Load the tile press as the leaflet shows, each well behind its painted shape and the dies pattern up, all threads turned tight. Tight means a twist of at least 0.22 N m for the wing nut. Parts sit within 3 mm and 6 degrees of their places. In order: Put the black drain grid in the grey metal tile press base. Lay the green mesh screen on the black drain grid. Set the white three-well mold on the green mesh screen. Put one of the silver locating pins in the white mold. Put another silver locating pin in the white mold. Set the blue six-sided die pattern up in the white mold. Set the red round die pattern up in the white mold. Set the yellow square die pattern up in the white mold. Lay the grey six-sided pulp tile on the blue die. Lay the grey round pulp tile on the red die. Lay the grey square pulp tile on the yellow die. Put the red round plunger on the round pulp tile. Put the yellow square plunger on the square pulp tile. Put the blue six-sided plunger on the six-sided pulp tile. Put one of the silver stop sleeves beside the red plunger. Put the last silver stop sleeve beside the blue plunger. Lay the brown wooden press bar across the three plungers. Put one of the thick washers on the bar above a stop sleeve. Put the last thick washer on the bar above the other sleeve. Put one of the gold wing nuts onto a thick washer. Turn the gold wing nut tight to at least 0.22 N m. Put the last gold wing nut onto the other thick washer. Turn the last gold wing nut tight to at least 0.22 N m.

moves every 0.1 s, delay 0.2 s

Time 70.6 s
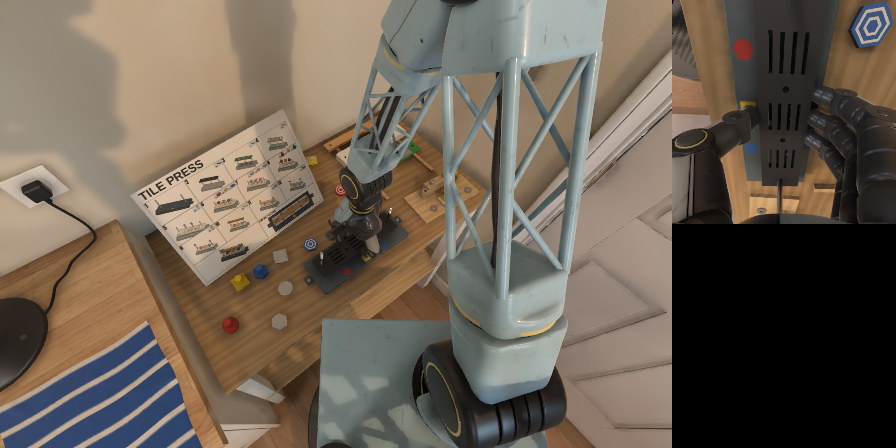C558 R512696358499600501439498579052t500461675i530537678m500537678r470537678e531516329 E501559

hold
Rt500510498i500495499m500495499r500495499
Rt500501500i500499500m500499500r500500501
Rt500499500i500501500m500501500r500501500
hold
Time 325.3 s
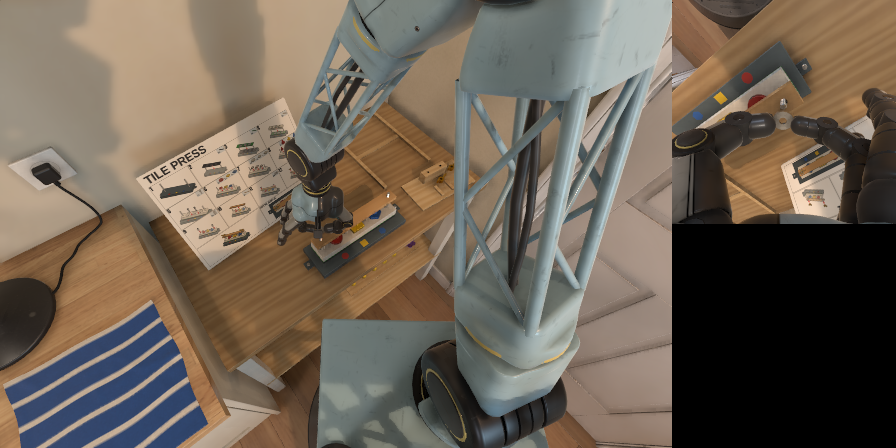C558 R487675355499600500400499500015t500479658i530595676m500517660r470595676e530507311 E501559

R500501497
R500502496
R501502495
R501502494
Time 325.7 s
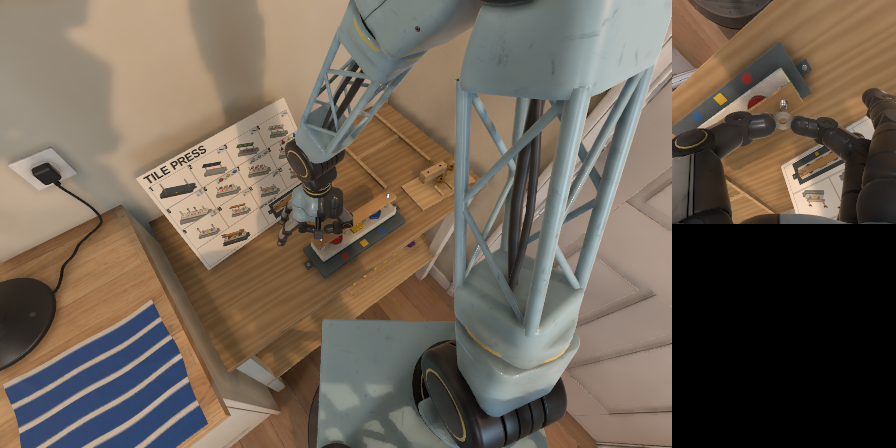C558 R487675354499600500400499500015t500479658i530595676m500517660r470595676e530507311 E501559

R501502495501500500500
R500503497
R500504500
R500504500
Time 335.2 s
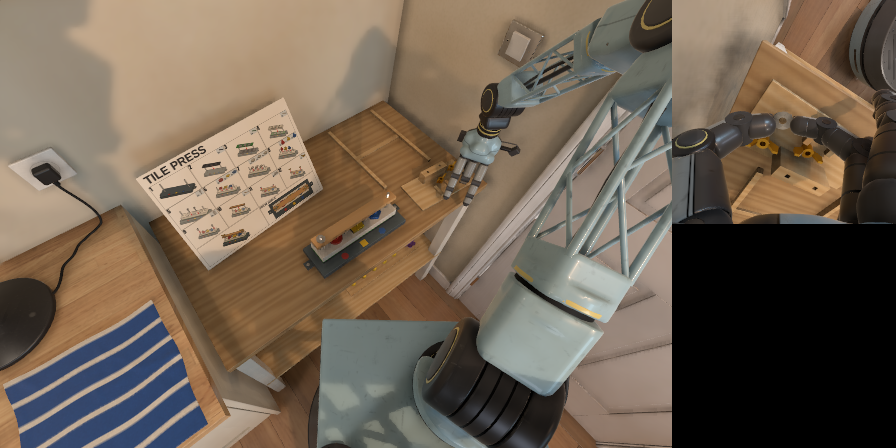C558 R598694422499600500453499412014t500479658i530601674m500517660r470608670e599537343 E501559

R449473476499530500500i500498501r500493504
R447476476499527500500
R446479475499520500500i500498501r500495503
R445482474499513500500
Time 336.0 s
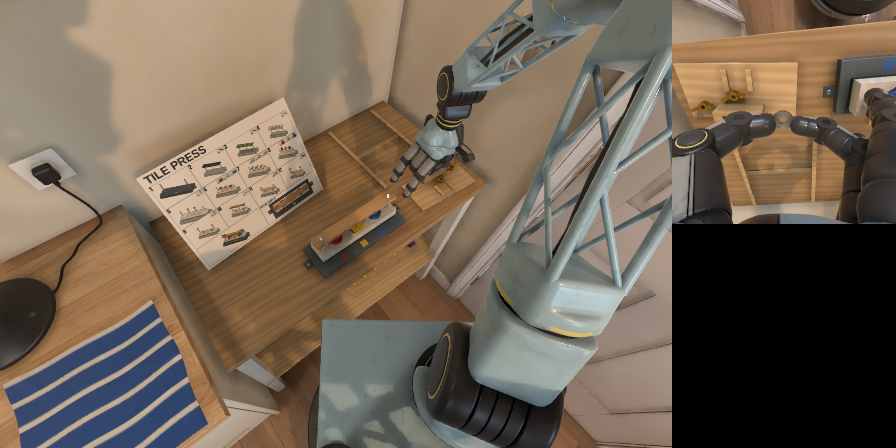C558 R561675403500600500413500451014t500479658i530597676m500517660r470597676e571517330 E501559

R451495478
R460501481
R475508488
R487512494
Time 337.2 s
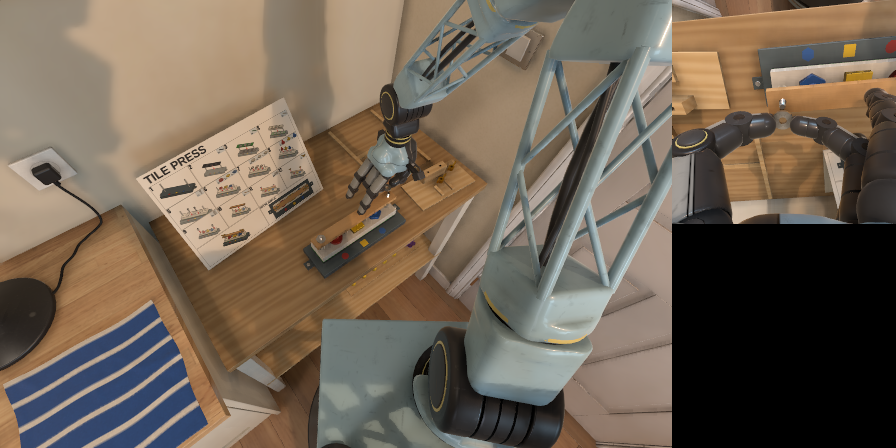C558 R532675390499600499413499450014t500479658i530597676m500517660r470597676e558513326 E501559

R503502496
R503502496
R503503497
R501504498
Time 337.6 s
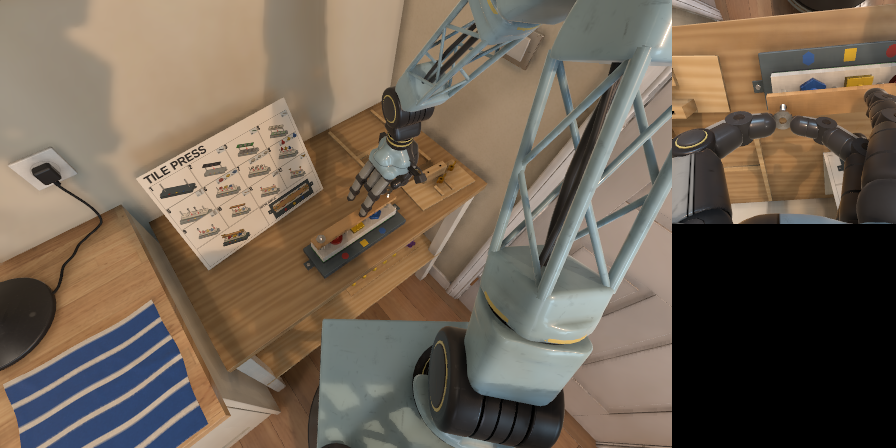C558 R533676388499600500413499450014t500479658i530597676m500517660r470597676e558513326 E501559

R500504499
R500504500
R500505500
R500506500
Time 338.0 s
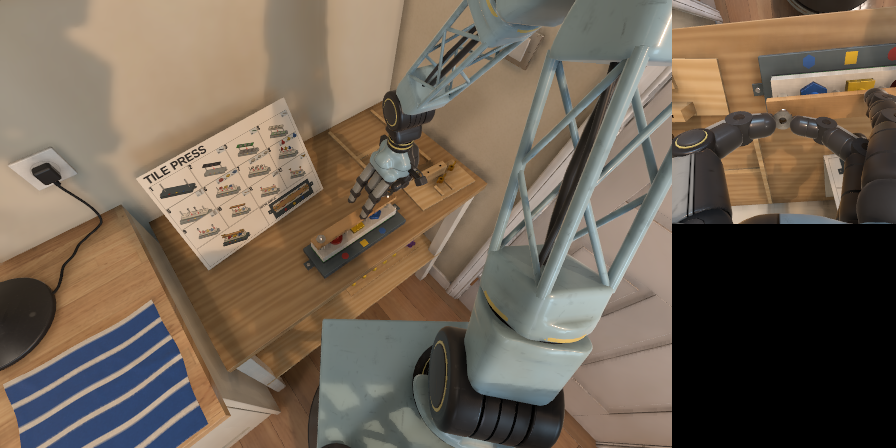C558 R533677388499600499413499450014t500479658i530597676m500517660r470597676e558513326 E501559

R500506500
R501506500
R500507501
R500499500
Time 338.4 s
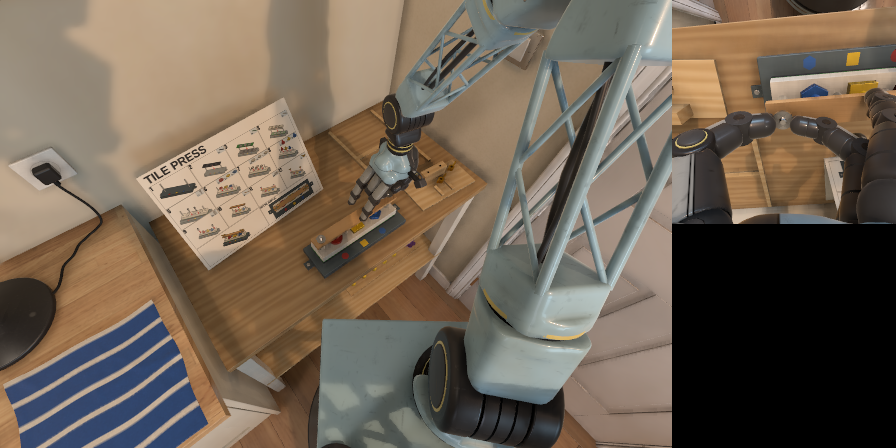C558 R533680388498600499413498450014t500479658i530598675m500517660r470597676e559514329 E501559

hold
hold
hold
hold
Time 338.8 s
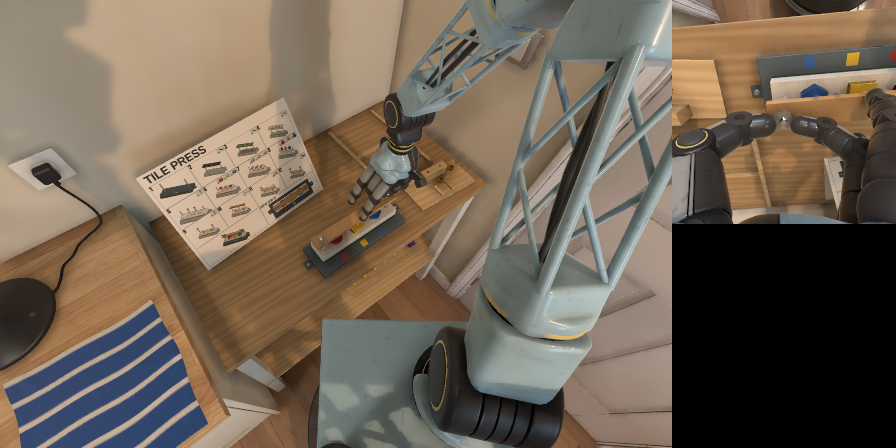C558 R533679388498600499413498450014t500479658i530598675m500517661r470597676e559514328 E501559

hold
R500503501
R500506501
R500507501
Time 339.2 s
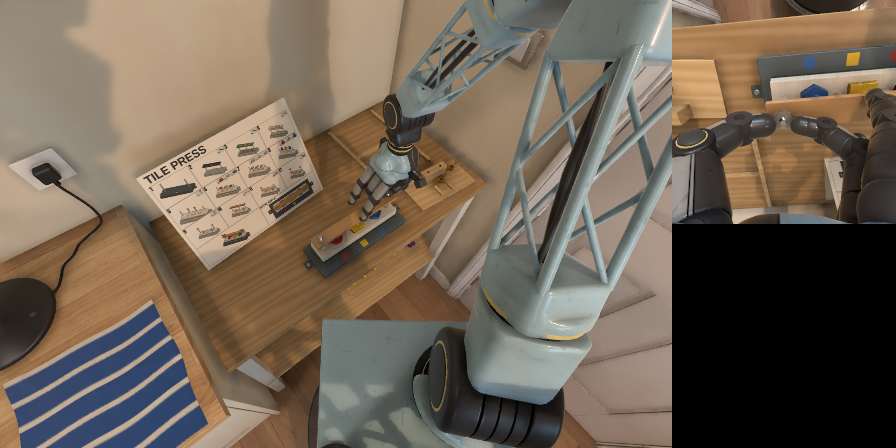C558 R533679388498600499413498450014t500479658i530598675m500517661r470597676e559514328 E501559

R500507500
R499506500501501498500
hold
hold
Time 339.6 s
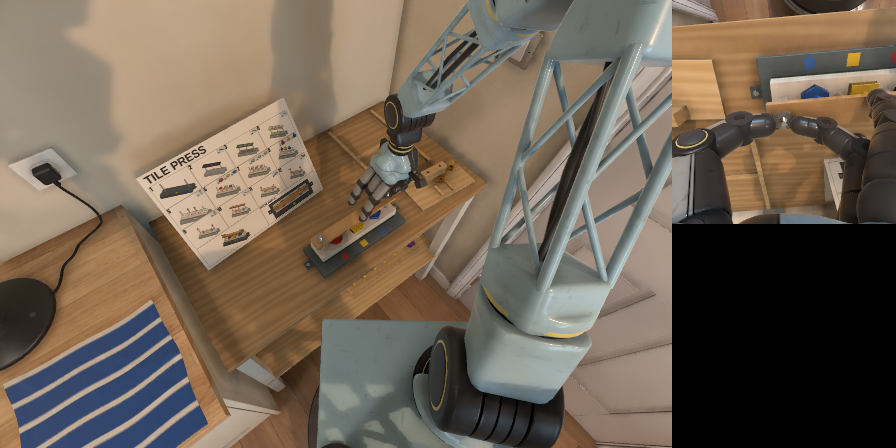C558 R533680388497600497414496450014t500479658i530599674m500517661r470597676e560515330 E501559

hold
R500500500500500500500
hold
hold
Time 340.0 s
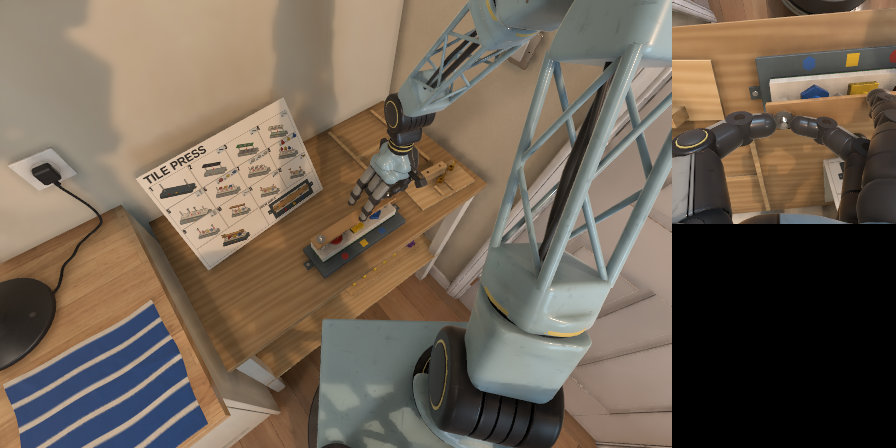C558 R533680388496600496414494449014t500479658i530598675m500517661r470597676e562516331 E501559

R499500500
hold
hold
R500500500500500500500
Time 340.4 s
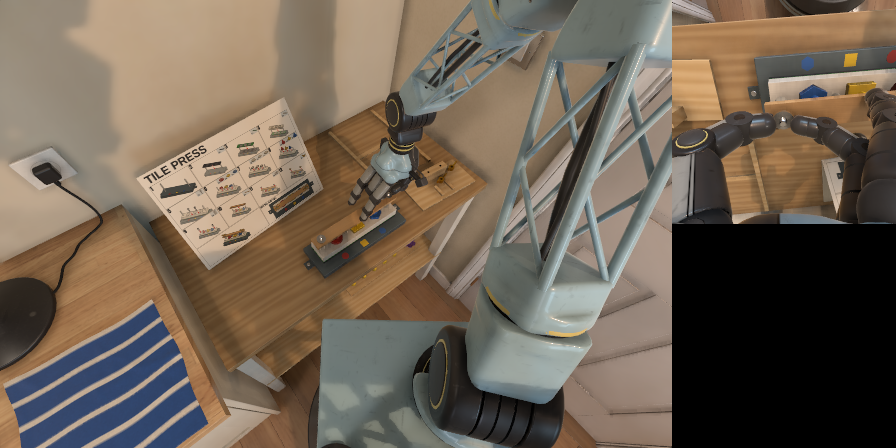C558 R533680388496600496414495449014t500480658i530598675m500517661r470597676e561516330 E501559

hold
hold
hold
hold
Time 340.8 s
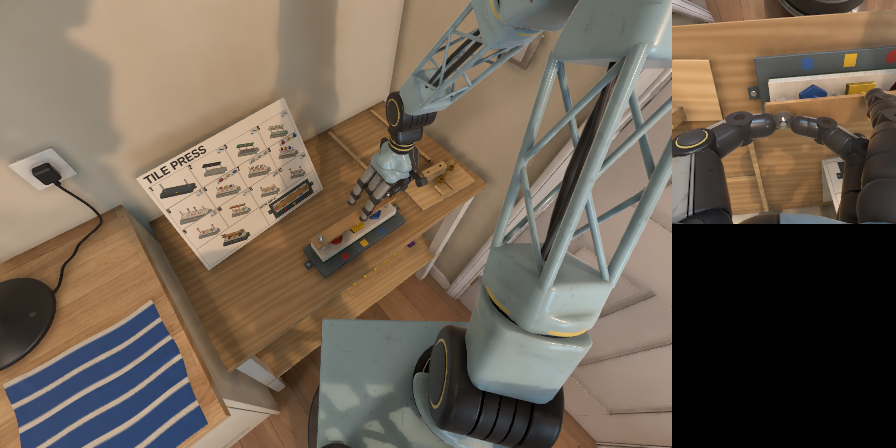C558 R533680388496600495414494449014t500480658i530598675m500517661r470597676e562516330 E501559

hold
Rt500504498i500499500m500492496r500500499
Rt500502499m500497498r500500499
Rt500499500i500500501m500501500r500501500
Ri500500501r500501500
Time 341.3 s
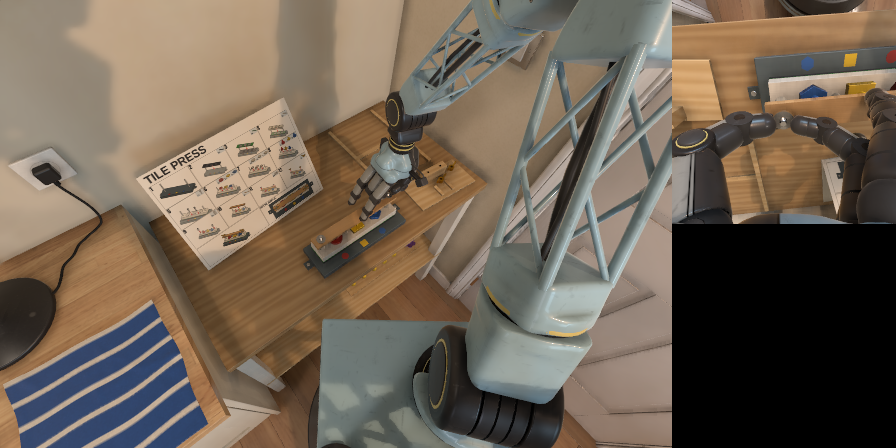C558 R533680388496600495414494449014t500480658i530597675m500517661r470597676e562516330 E501559

Rt500498500i500499500m500501500
Ri500502499m500502500
Rt500497500i500501499m500503500
Ri500499500m500504500
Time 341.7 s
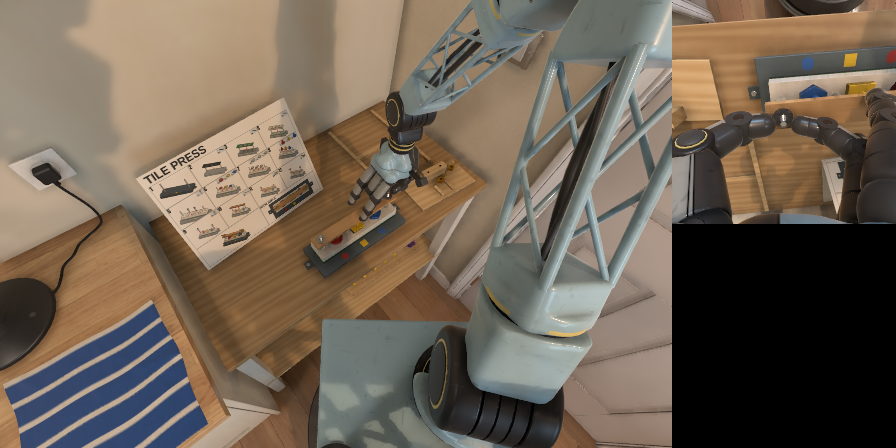C558 R533680388496600495414494449016t500478658i530598675m500518661r470597676e562516330 E501559

hold
Ri500497501
hold
Ri500497502
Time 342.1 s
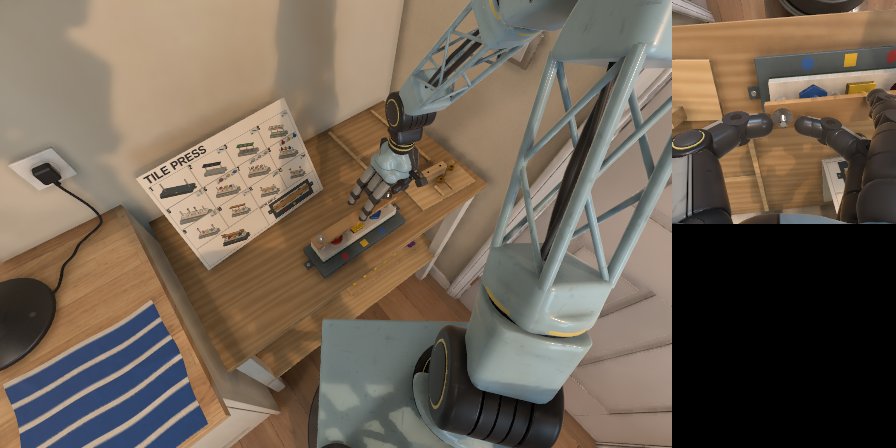C558 R533680388496600495414494449022t500476658i530599674m500522661r470597676e562516330 E501559

hold
Ri500497502
hold
hold
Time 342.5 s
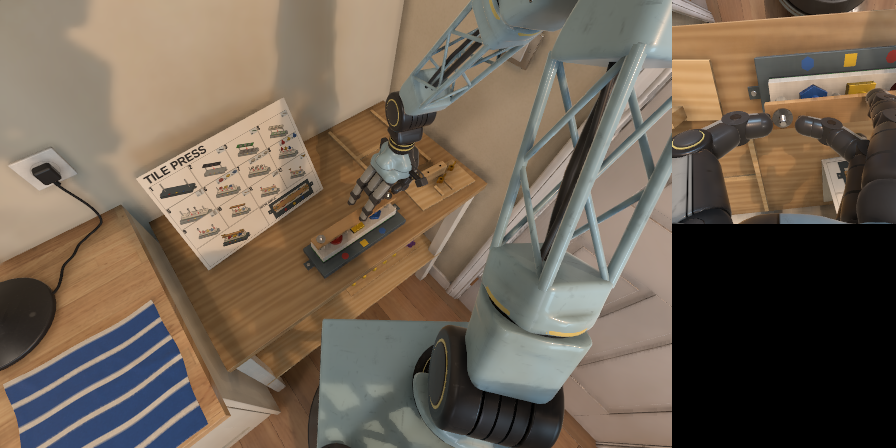C558 R533680388496600495414494449023t500476658i530599675m500522661r470597676e562516330 E501559

R500496500t500498500i500503498m500502500r500509495
R501490500i500514491r500516490
R501481500i500519488m500501499r500520487
R500476500i500517489r500516489
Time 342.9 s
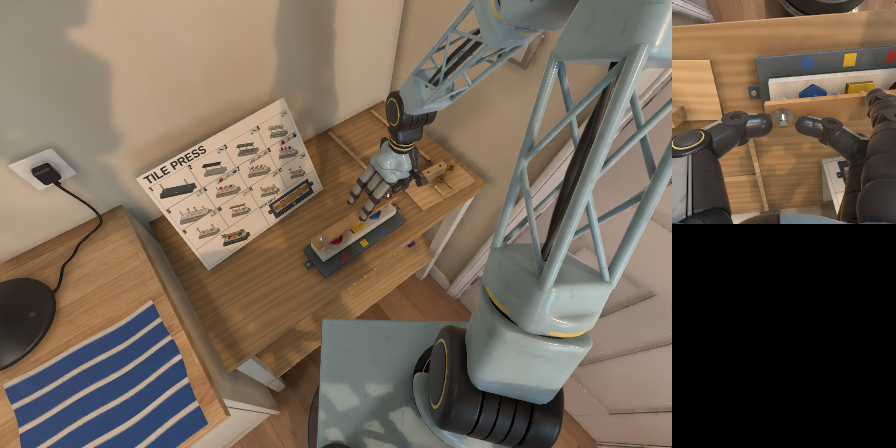C558 R533679388496600495414494449024t500475658i530599675m500523661r470601674e562516330 E501559

R500476500i500514489r500512491
R500481500i500509493r500507494
R500489500i500506495r500505496
hold
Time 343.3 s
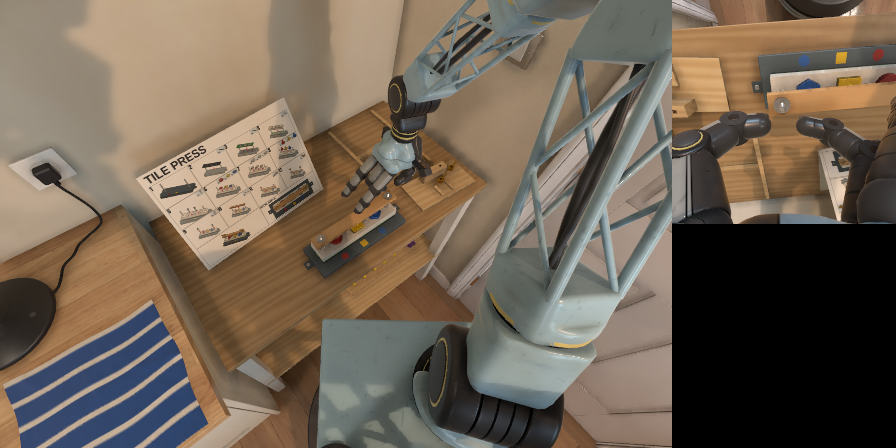C558 R534670388496600496414495449026t500474658i530620661m500523660r470621660e562512323 E501559

Ri500501499
hold
hold
R506498505500502500500t500504500m500497500
R514498511500506500500t500502499i500499501m500497499r500499501
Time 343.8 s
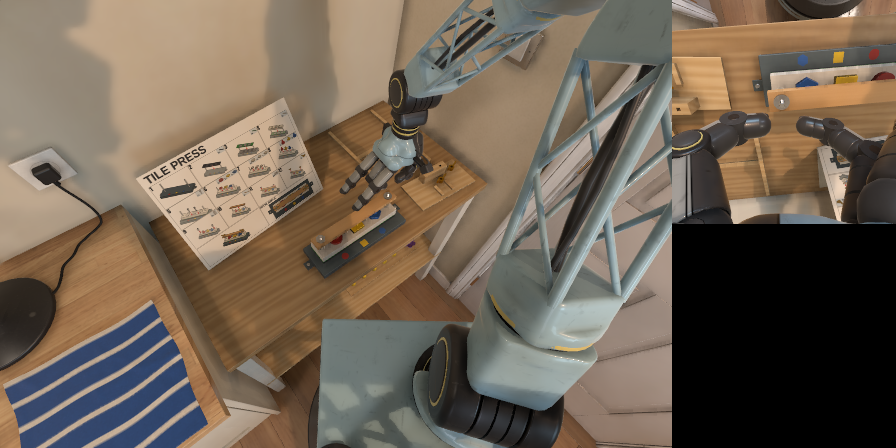C558 R533668388496600496414495449026t500474658i530625657m500523660r470625657e562510321 E501559

R527507520500512500500t500501500i500500499m500499500r500500499
R536518527501517500500i500500499m500499500r500500499
R544524533501523499500t500502500i500498502m500497499r500498501
R547523536501526499500t500501500i500501500m500499500r500501499
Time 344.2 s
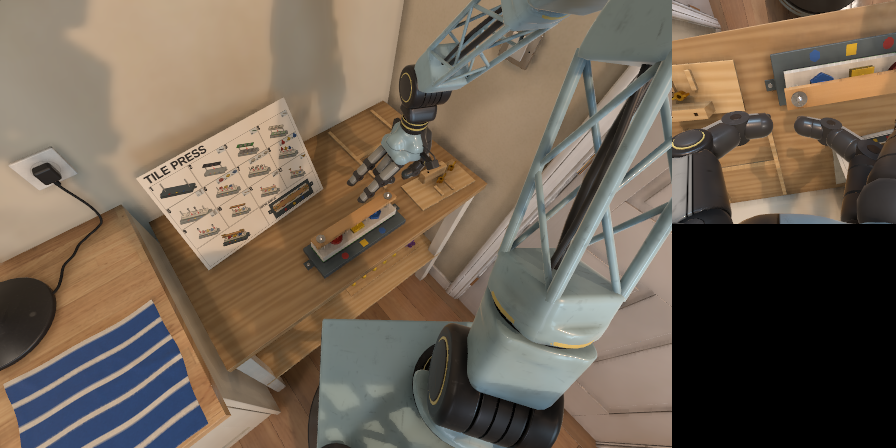C558 R543671395496600496407495463022t500476658i530624657m500521660r470624657e565513326 E501559

R548521536501529499500m500499500r500501500
R549520537501530498500t500503499i500497503m500496499r500499501
R549519537501530498500t500501500i500500499m500500501r500500501
R548519537501530498500i500500499m500501501
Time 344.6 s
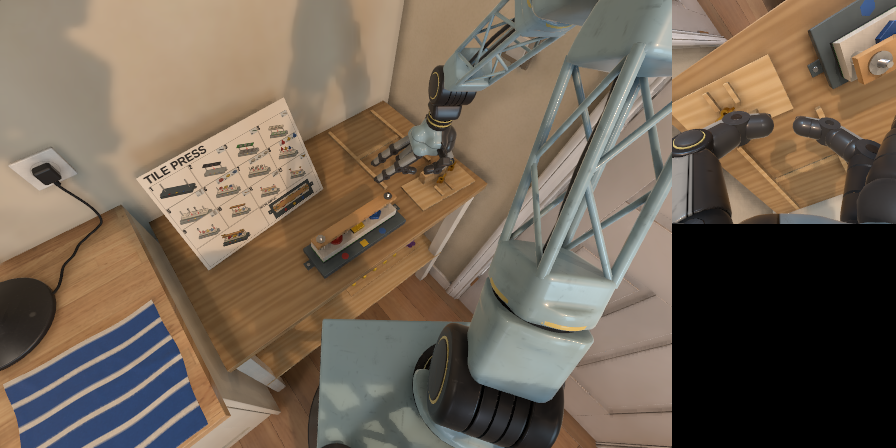C558 R562680410496600498400496501019t500477658i530624657m500519659r470625657e571522337 E501559

R549519537501529498500i500502498
R547519537501527498500i500503497
R542518533502522498500i500503497
R535517527501516498500i500505496
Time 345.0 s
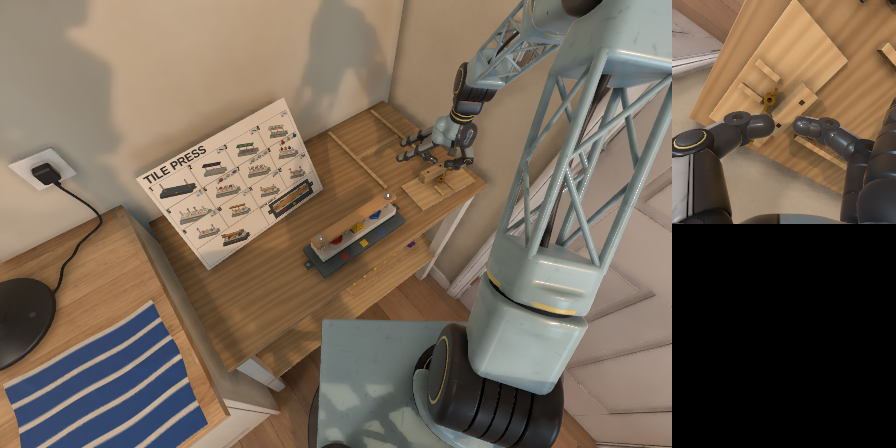C558 R579687423497600500407497536018t500478658i530620661m500520660r470624657e574530346 E501559

R523516518501510499500
R513514510501506499500i500505496
R504509503i500504496
R500503501i500502498
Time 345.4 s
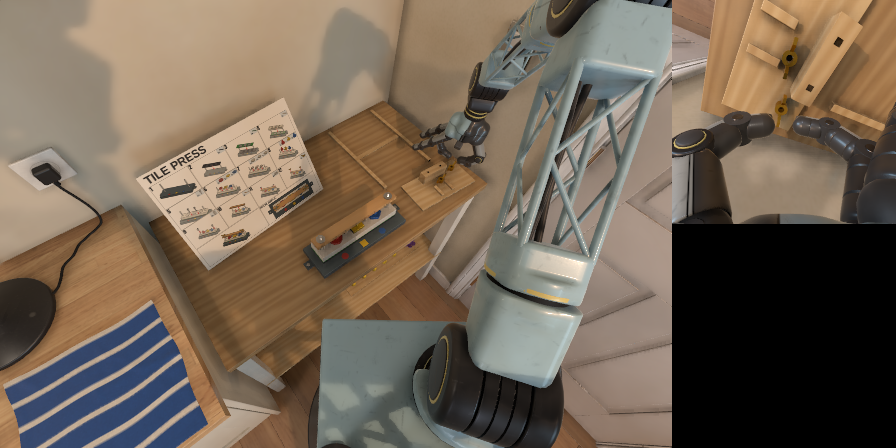C558 R591694433498600500416498555018t500478658i530622659m500520660r470624657e578540354 E501559

hold
hold
hold
R500501500
R501503499
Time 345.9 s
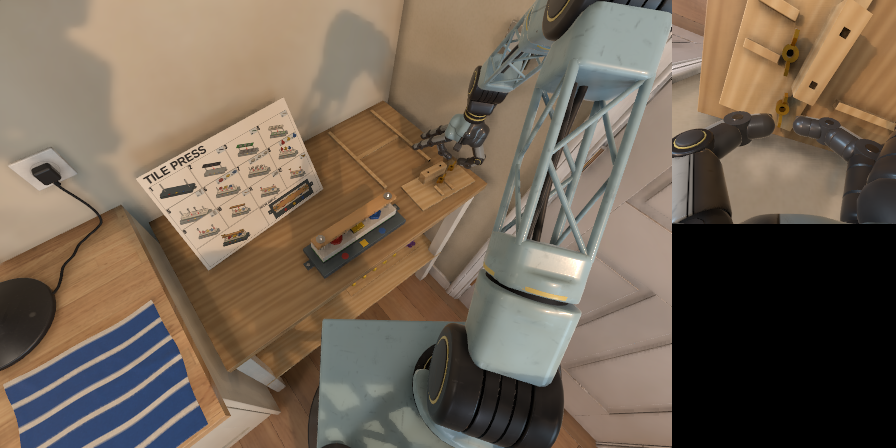C558 R592695434499600501417498556018t500478658i530625657m500520660r470624657e578541356 E501559

R501505499
R500506499
R500506500
R500506500
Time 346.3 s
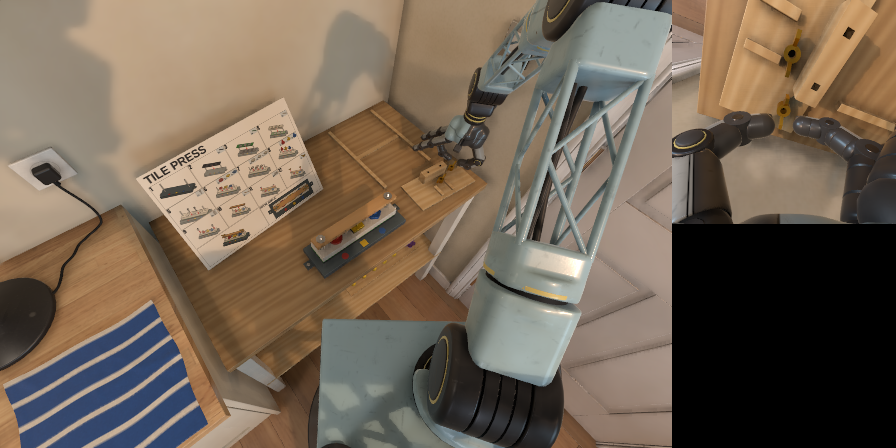C558 R592697434499600501417498556018t500478658i530625657m500520660r470624657e578542356 E501559

R500506500500501500500
R500506500
R500506500
R500506500
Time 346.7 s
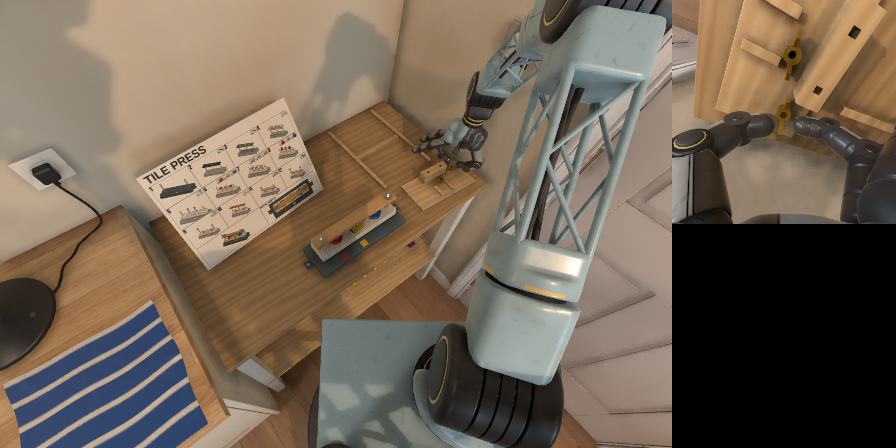C558 R592700434499600501417498556018t500478658i530625657m500520660r470624657e578544357 E501559

R500506500
R500506500
R500504500
hold
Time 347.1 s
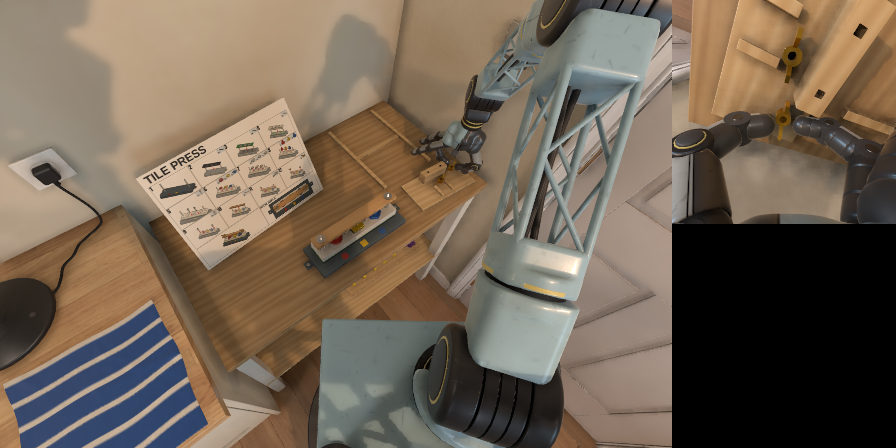C558 R592702434499600501417498556018t500478658i530625657m500520660r470624657e579545359 E501559

hold
Rt500501500m500499500
Rt500504500m500495500
Rt500505500
Rm500495500
Rt500504500m500495500
